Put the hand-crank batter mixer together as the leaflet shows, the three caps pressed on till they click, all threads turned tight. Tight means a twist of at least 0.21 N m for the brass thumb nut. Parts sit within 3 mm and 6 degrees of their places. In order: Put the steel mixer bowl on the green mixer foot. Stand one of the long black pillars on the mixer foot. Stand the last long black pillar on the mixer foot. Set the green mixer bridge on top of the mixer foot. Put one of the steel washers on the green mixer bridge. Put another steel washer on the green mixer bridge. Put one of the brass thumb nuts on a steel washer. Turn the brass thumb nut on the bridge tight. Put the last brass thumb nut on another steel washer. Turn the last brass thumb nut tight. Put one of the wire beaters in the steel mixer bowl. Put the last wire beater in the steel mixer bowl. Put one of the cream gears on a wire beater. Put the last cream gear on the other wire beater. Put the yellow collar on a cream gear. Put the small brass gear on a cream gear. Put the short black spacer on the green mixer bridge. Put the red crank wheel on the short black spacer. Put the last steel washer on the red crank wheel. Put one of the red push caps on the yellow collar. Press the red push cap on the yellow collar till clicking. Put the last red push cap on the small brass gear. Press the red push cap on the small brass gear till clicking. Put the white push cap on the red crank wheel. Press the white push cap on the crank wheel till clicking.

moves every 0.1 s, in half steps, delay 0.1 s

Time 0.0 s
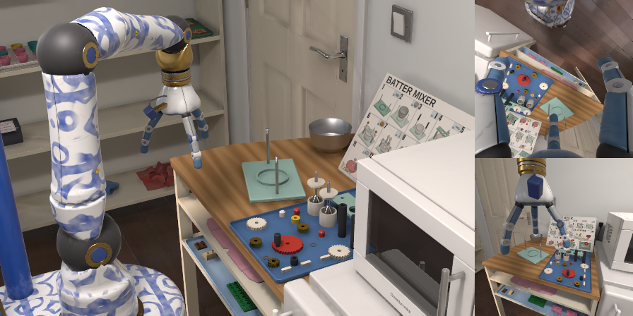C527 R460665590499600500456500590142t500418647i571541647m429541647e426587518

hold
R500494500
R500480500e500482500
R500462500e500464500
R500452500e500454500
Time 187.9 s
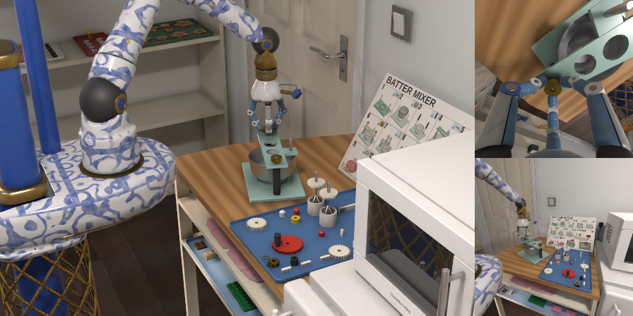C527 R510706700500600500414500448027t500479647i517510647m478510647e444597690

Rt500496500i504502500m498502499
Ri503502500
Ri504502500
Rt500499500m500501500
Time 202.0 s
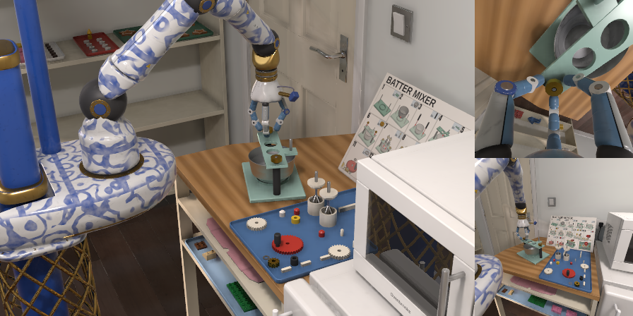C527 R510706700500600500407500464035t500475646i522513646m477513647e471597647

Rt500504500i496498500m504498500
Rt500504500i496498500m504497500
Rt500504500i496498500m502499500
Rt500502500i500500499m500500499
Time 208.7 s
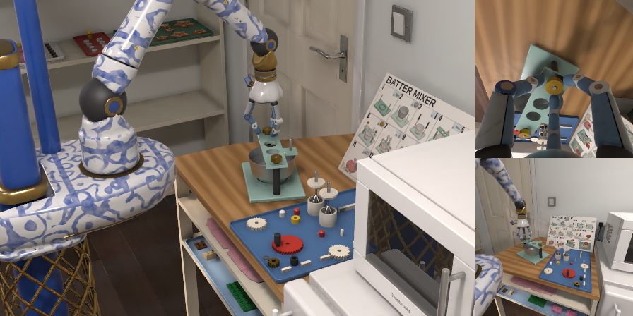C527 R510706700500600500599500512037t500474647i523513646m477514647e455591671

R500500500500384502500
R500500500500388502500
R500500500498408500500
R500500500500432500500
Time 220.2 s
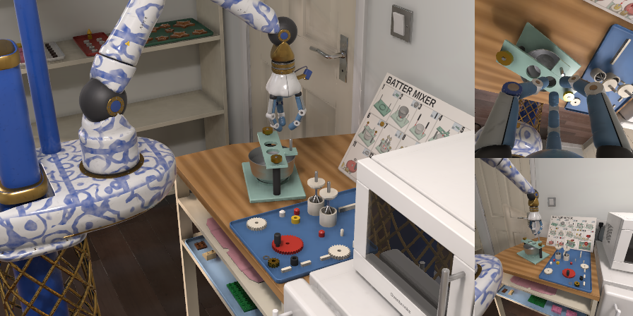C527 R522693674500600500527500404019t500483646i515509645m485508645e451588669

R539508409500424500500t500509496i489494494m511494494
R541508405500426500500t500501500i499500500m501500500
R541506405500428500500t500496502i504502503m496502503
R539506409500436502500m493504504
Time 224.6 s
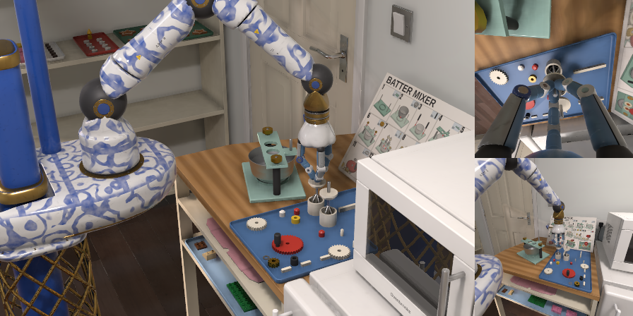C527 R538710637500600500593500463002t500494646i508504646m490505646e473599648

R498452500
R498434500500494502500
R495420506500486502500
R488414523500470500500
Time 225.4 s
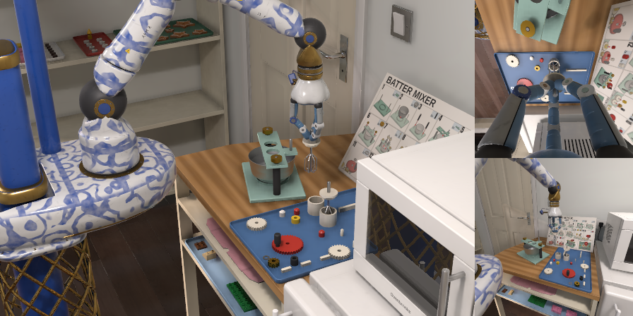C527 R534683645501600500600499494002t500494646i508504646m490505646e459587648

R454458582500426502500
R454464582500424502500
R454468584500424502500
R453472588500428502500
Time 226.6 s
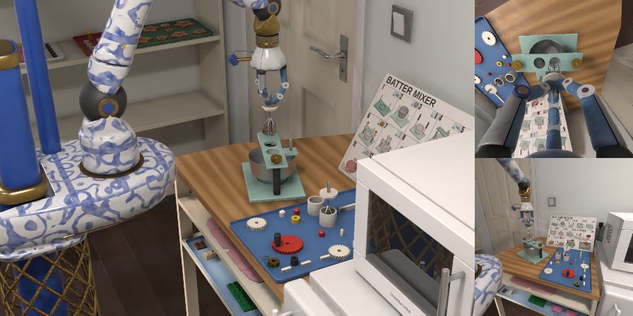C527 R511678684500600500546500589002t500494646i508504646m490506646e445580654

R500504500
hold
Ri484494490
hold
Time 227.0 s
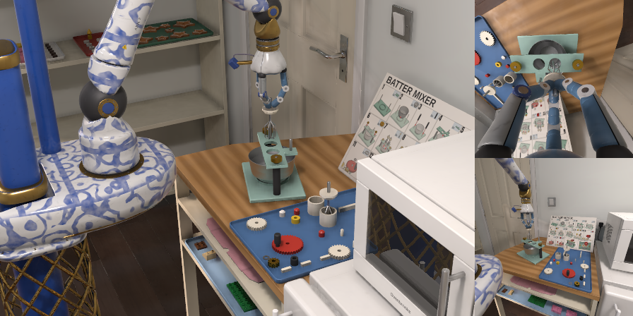C527 R511680684500600500546500589002t500494646i508505646m490506646e445580654

hold
R498506500502500498500
R498512500504500498500
R498514500504500498500
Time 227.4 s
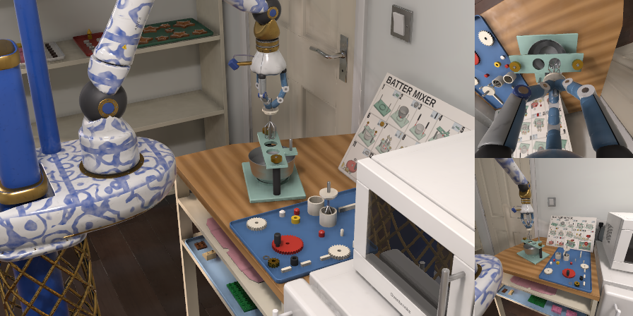C527 R511681684501600501546499589002t500494646i508505646m490506646e445580654

R500512500504500498500
R500508500
R498506498
R498506498
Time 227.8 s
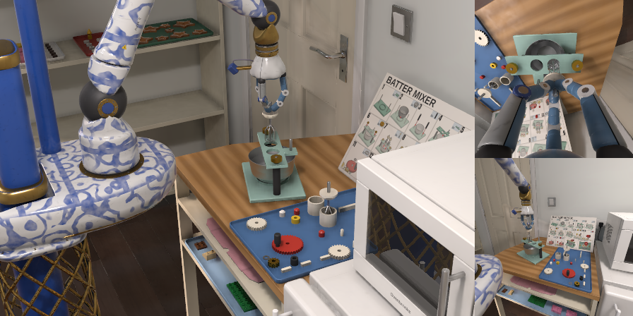C527 R511683684501600503546496589002t500494646i508505646m490506646e446580653

R500506500
R500508500
R500510500t499510494m518492488
R500512500
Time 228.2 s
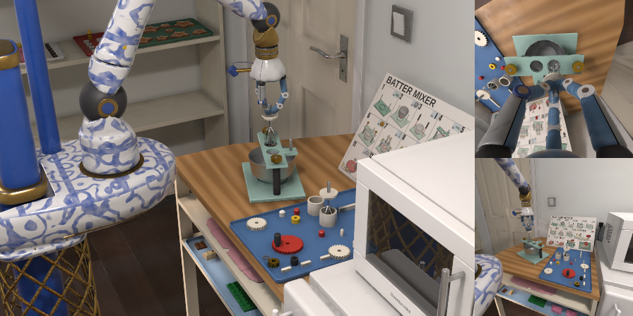C527 R511685684501600503546497589002t500494646i508505646m490506646e446581653

R500514500
R500514500
R500514500
R500512500e501504510
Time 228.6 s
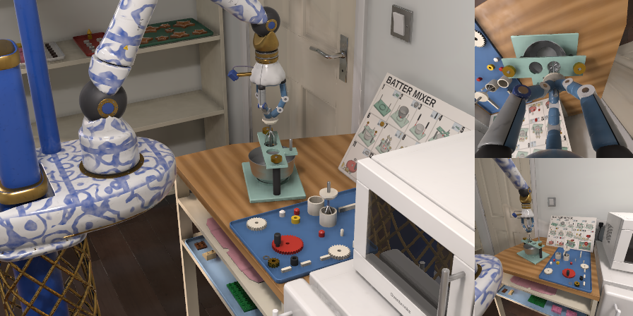C527 R511688684501600503546497589002t500494646i508505646m490506646e447581654

R500510500
R500506500t499509495i483494490
hold
hold
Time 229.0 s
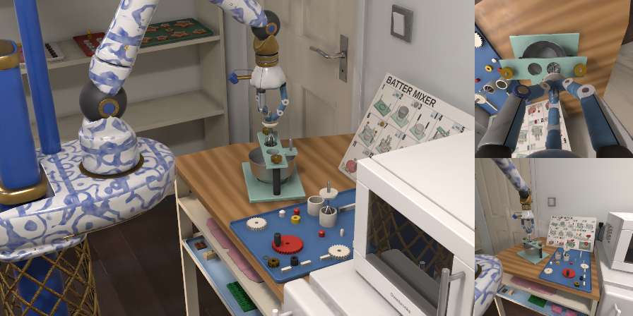C527 R511690684501600503546496589002t500494646i508505646m490506646e448582655

hold
R498504500
R498512500
R500520500
R500526500
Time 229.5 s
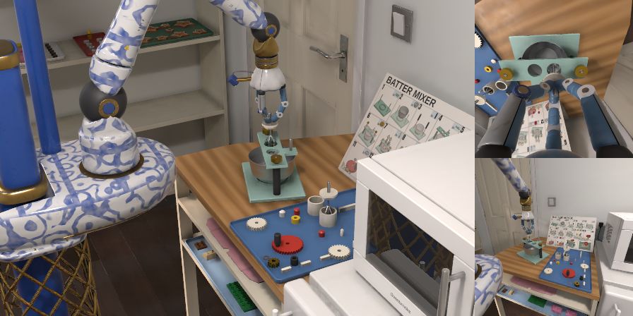C527 R511691684501600503546497589002t500494646i508505646m490506646e448582656

R500532500
R500538500500498498500
R500538500
R500536500
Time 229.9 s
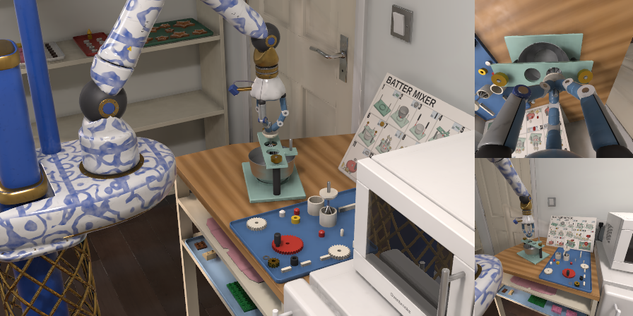C527 R511699684502600503546496589002t500494646i508505646m490506646e452584657

R500530500
R500524500
R500516500
R500510500
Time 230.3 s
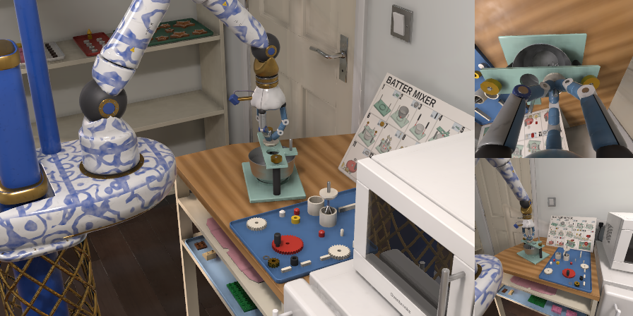C527 R511704684502600503546496589002t500494646i508505646m490506646e455586658

R500506500
hold
Rt499509496m519492488
hold
hold
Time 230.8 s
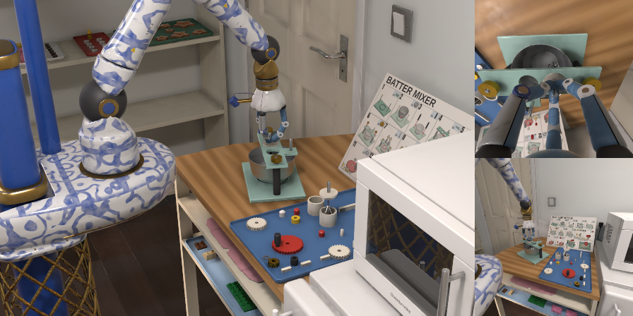C527 R511705684502600503546496589002t500494646i508505646m490506646e456587659

Rt499507497i487495493m514494492
Rt500502499i496498498m505498498
Rt500499500i501500500m499500500
Rt500499500i501501500m499501500
Rt500498500i501501500m499501500
Rt500498499i502501499m499501499
Rt500492500i505503500m495503500
Ri505503500m495503500
Ri504502501
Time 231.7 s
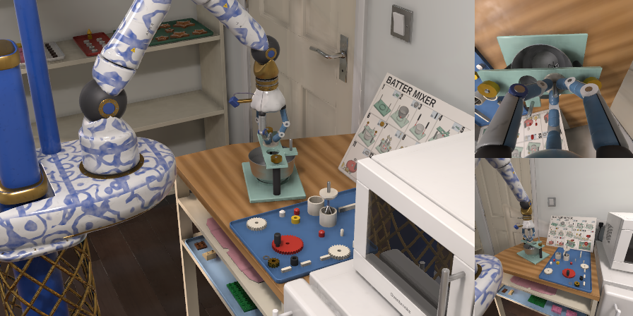C527 R511706684502600503546496589013t500487646i512508646m486508646e456587659

Rt500497500m499500500
Rm502499500
hold
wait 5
R500486500
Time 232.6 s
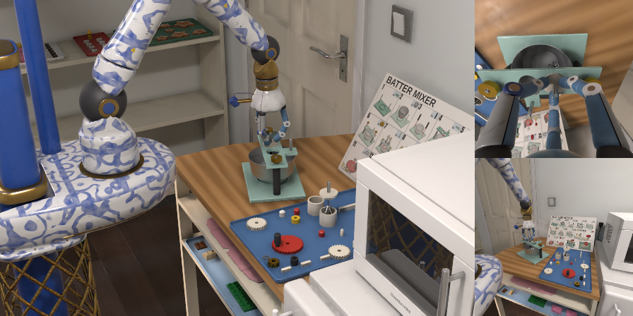C527 R511706684502600503546496589018t500483646i515509647m485508646e456587659

R500470498
R503452492
R510444483t500499500i501500500m499501500
R524448456498500502500
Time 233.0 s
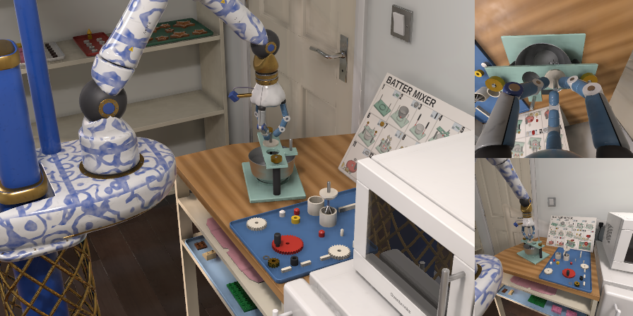C527 R511700684502600503546496589018t500483647i515509647m486508646e453585657

R537462431
R546480414
R547494408498498502500
R549504408
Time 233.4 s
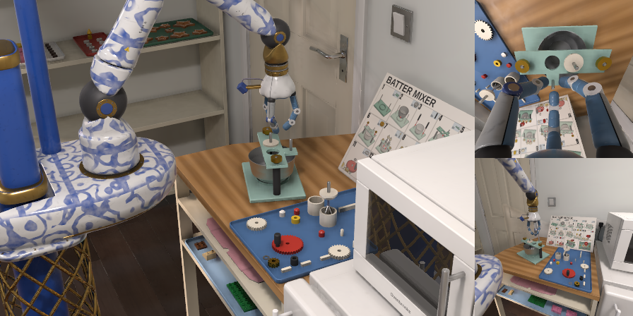C527 R518692671502600503545497589020t500482647i515509647m485509646e452584651

R549508408
R549508408498498500500
R549508406
R549508408496500500500
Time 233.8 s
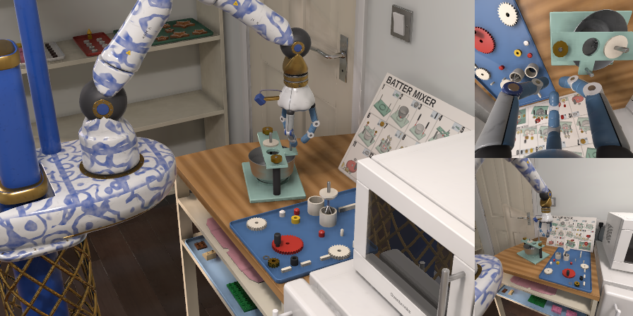C527 R528693652501600502544498590020t500482647i515509647m485509646e459587645

R547508410498500502500
R544508416498498500500
R539508423498498500500
R532510437
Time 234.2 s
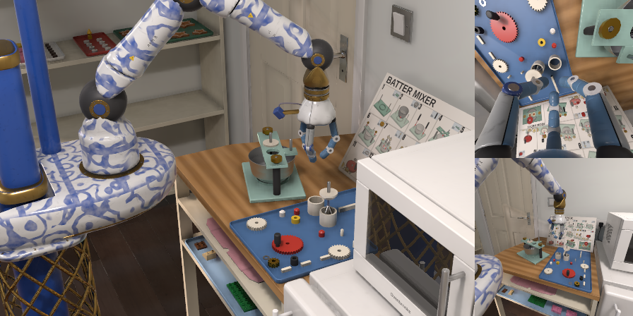C527 R539695634500600501543499590020t500482647i515509647m485509646e467593638

R524514454
R515516473
R505514490
R500510500
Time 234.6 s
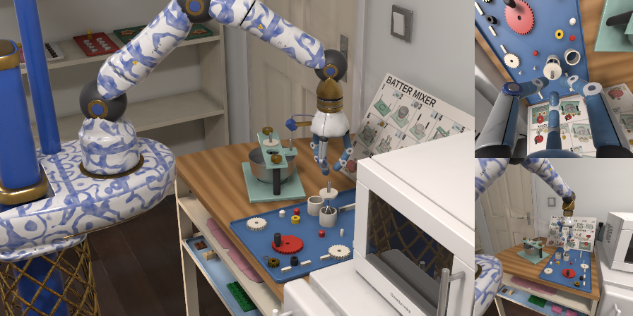C527 R544697623499600500543500590020t500482647i515509647m485509646e472598634

hold
R500500500
hold
hold
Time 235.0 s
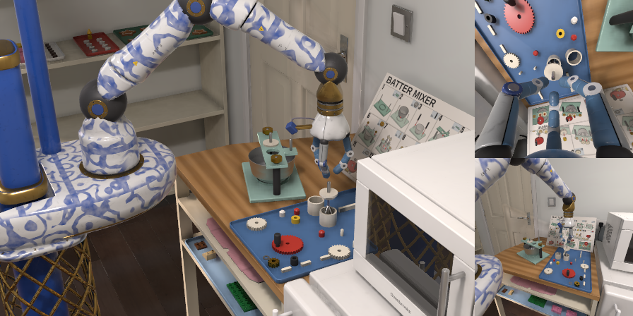C527 R544699623500600500543500590020t500482647i515509647m485509646e473599634

hold
R500508500
R500516500
R500524500
R500528500
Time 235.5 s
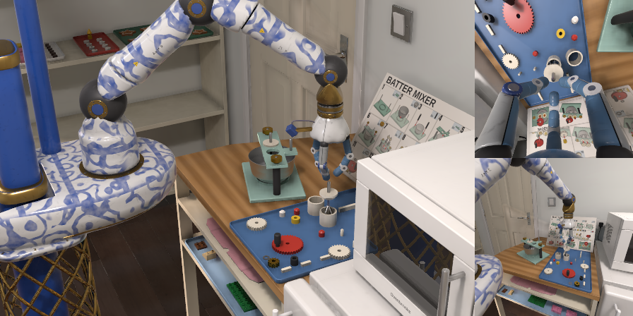C527 R544701623500600500543500590020t500482647i515509647m485509646e473599633

R500530498
R500528500
R500524500
R500520500
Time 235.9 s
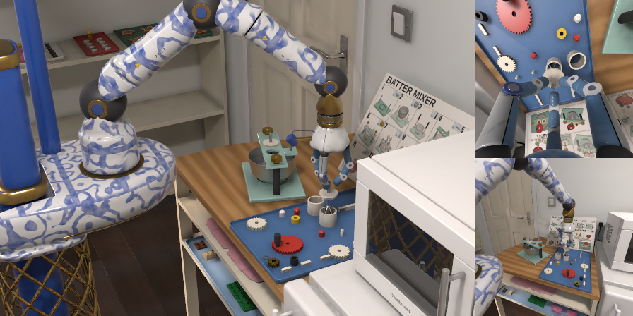C527 R544707623500600500543500590020t500482647i515509647m485509646e475602633

R498516500
R500510500
R500504500
hold
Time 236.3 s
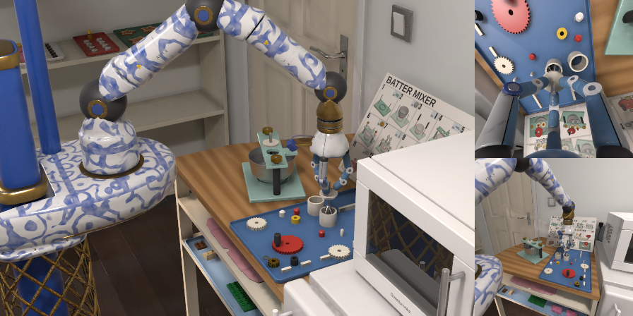C527 R544710623500600500543500590020t500482647i515509647m485509646e477603633

Rt500503500i497498500m501499500
Rt500505500i495497500m503498500
Rt500505500
Rt500505500i495497499m504498500
Rt500505500i495497499m504498500
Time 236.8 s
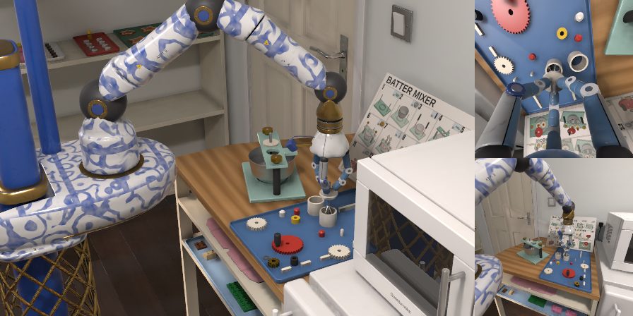C527 R544710623500600500543500590013t500486647i512507647m487508646e477603633

Rt500505500i495497500m504498500
Rt500505500i496498500m504497500
Rt500502498i497499498m503498498
Rt500507496i491495494m509494495
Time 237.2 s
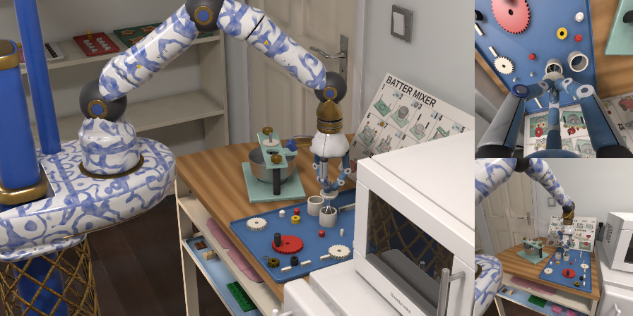C527 R544710623500600500543500590005t500491647i508505647m489507647e477603633

Rt500511493i486491489m514491490
Rt500512493i485491489m515491490
Ri485492490m515491490
hold
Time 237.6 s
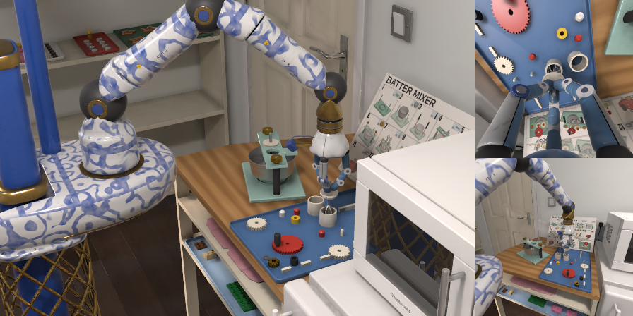C527 R544710623500600500543500590002t500491646i507503645m491506646e477603633

Ri486493491
hold
R500498500
R500492500
R500482500
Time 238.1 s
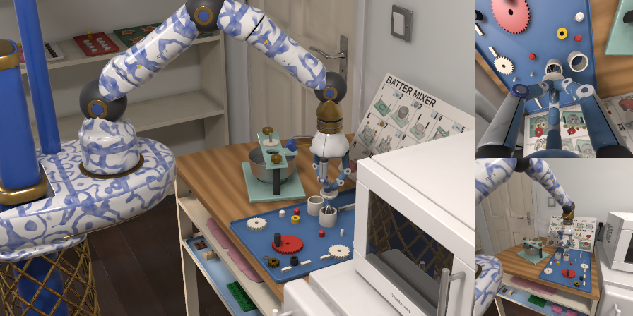C527 R544710623500600500543500590002t500492646i507504645m491506646e477603633

R500466500
R500448500
R498428504500498500500
R493414509500494500500
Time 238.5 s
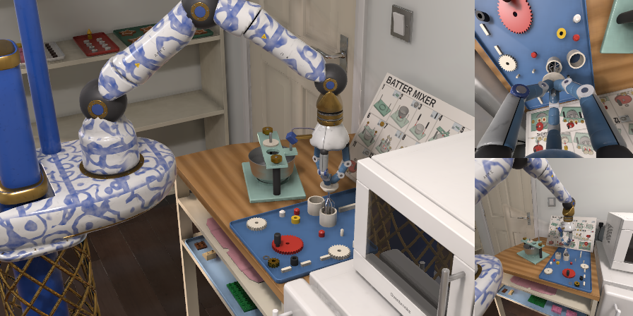C527 R544703623500600500543500590002t500492646i507503645m491506646e474600633

R481412532500488500500
R464418557500482502500
R452436578500476502500
R445452589500474502500
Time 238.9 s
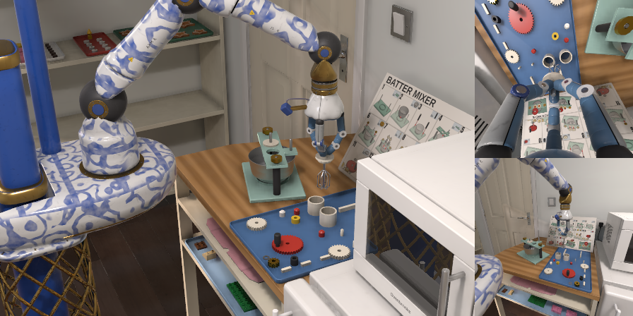C527 R540686629500600500535500594002t500492646i507503645m491506646e465591636

R441468595500472502500
R439476597500470502500
R438482599502470502500
R438484599502472502500
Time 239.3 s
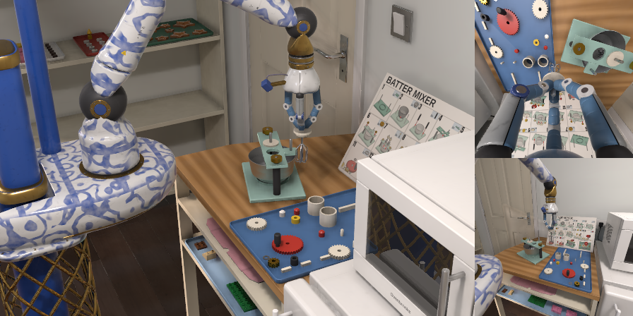C527 R528678648501600499516501599002t500492646i507503645m491506646e453583642

R443488593500476502500
R450492582500482500500
R462504563502488500500
R472516544502492502500
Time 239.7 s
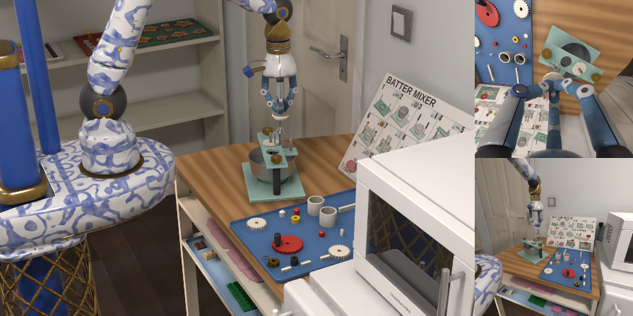C527 R516676667501600499499501600002t500492646i507503645m491506646e445579646

R486524523
R495520510
R500512502500498500500i486494491m515490490
hold
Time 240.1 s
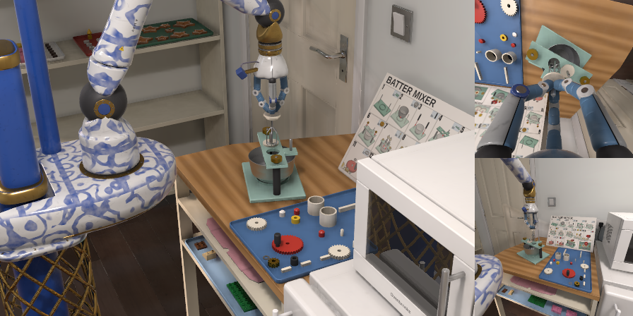C527 R512679673500600500495500600002t500492646i507503645m491506646e445579648

hold
hold
hold
R498504498502500498500
R498510498502500496500
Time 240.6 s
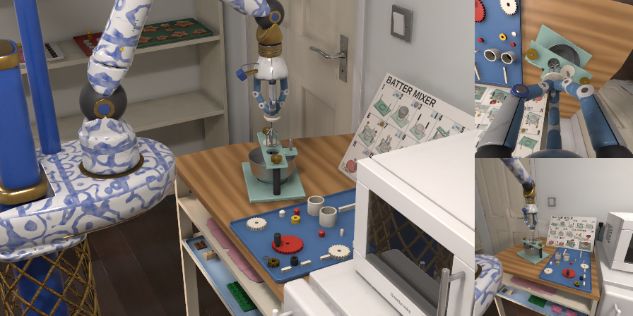C527 R512680673500600500495500600002t500492646i507504645m491506646e445579648

R498514498
R498512498500500496500
R500510498
hold
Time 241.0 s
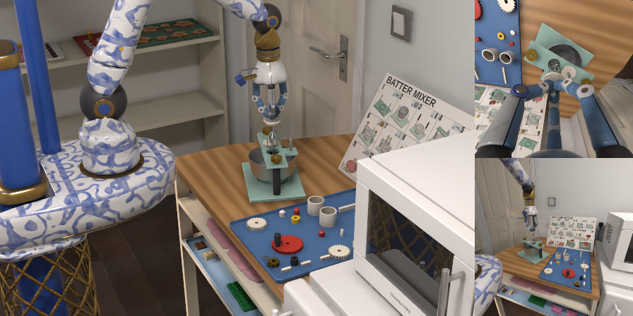C527 R512683673503600501495499600002t500492646i507504645m491506646e445579648

R500506500
R500506500
R500508500
R500510500
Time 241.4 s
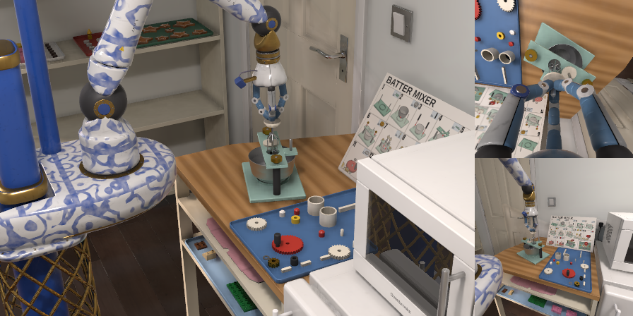C527 R512684673503600501495499600002t500492646i507504645m491506646e445579648

R500512500t500511494m515489489
R498514500
R498514500
R500514500
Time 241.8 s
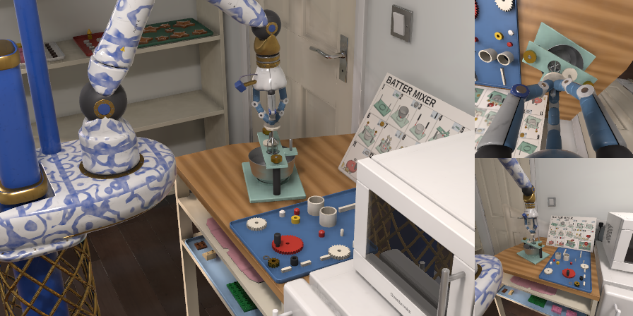C527 R512687673503600501495500600002t500492646i507504645m491506646e446580648

R500512500
R500510500
R500506500
hold
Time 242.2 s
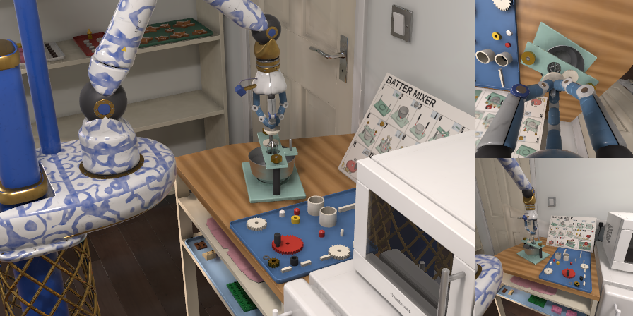C527 R512689673503600501495500600002t500492646i507504645m491506646e447581648

hold
hold
R500504500
R500512500
R500520500
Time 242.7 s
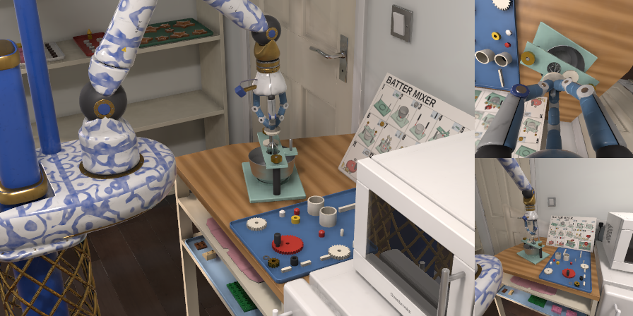C527 R512690673503600501495500600002t500492646i507504645m491506646e448581648

R500526500
R500532500
R500538500
R500538500
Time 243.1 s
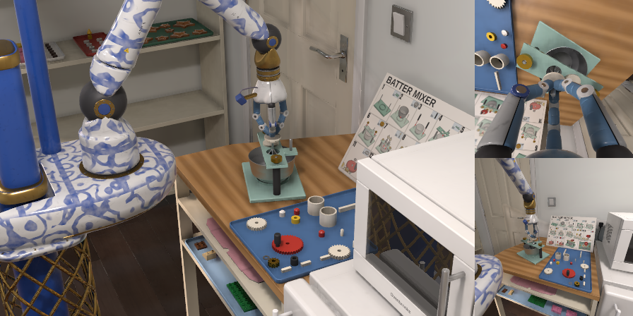C527 R512696673503600501495500600002t500492646i507504645m491506646e451582649

R500536500
R498530500
R498524500
R500516498
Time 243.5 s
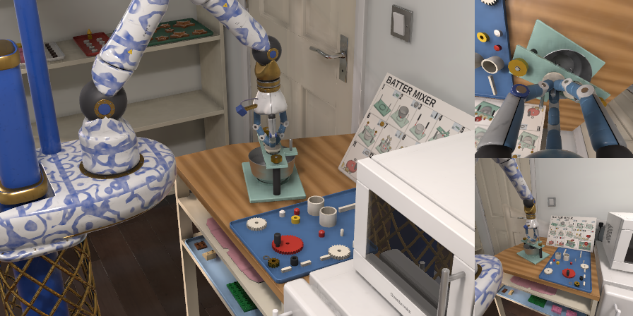C527 R512703673503600501495500600002t500492646i507504645m491506646e455585650

R500512498
hold
hold
R500500500i487494492
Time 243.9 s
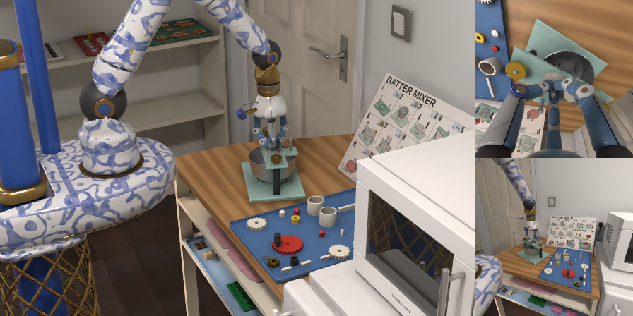C527 R512705673503600501495500600003t500491646i507504646m490506646e456586651

Rt500508496i490496495m512492493
Rt500503499i496499499m504497498
Rt500499500i501500500m499500500
Rt500499500i501500500m499501500
Rt500498499i501501499m499501499
Rt500498499i502501499m498501499
Rt500495500i505503500m496502500
Rt500495501i505503501m496502501
Rt500496501i504503501m498501501
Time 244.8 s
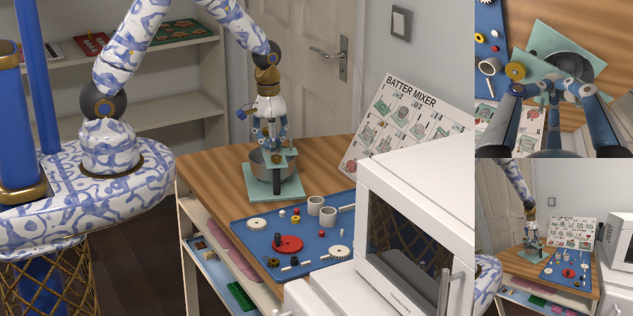C527 R512705673503600501495500600009t500487646i510505645m487508645e456586651

Ri503502501
Rt500499500
hold
hold
R500484500
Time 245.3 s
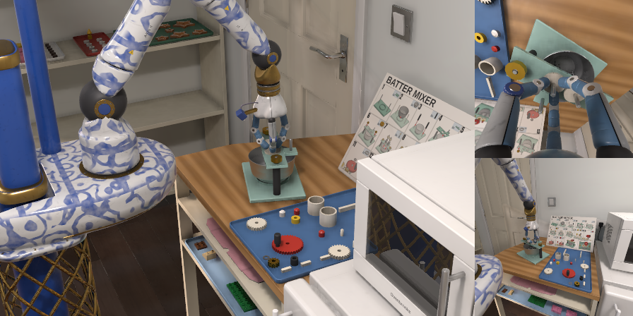C527 R512705673503600501495500600017t500483646i515508647m485509646e456586651

R500468498
R497450488500498500500
R493446473500494500500t500497500i503502500m497501500
R484462440500490502500t500491500i507504500m493504500
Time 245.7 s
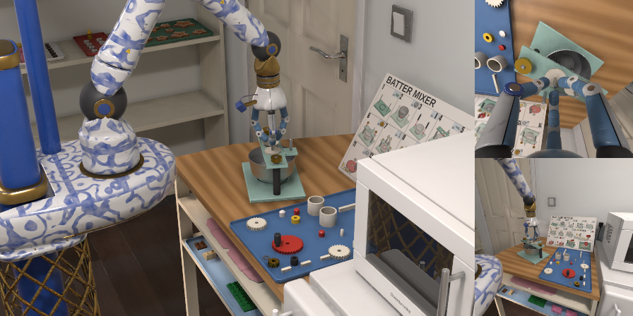C527 R512698671503600501494500600018t500483646i515508647m485509646e453583649

R477486409500486502500t500486500i512507500m488507500
R474508393500482504500t500483500i515509500m485509500
R474522391498480504500t500486500i513508500m487508500
R474534391498478504500i509505500
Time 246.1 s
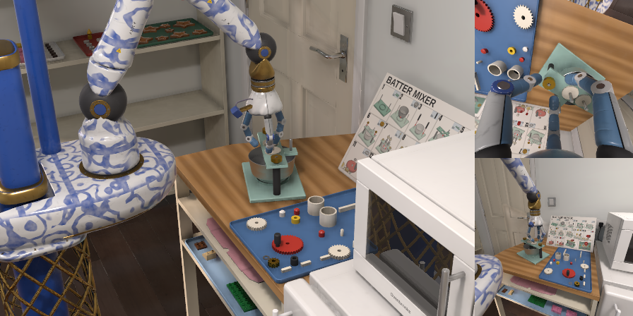C527 R507696652502600501483499598048t500467647i527516647m473516646e446580642

R474540395498478502500t500496500
R476550399498480502500
R477560409498482502500m499500500
R483572430498484502500
